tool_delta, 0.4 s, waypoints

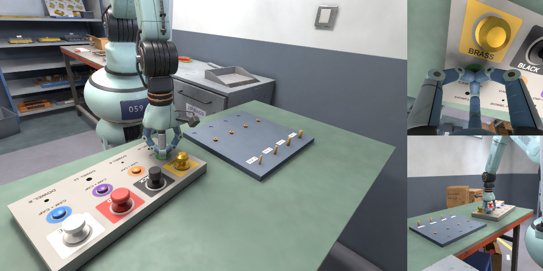R -96 345 525, 0 100 -1, -78 0 -63, 0, tips 0 -9 132, 6 3 132, -8 4 132. Base. Camera 383, 2 47 88, 100 -4 0

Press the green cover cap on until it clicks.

R499500511501499501499t500512490i483490484m517491484 B499500500
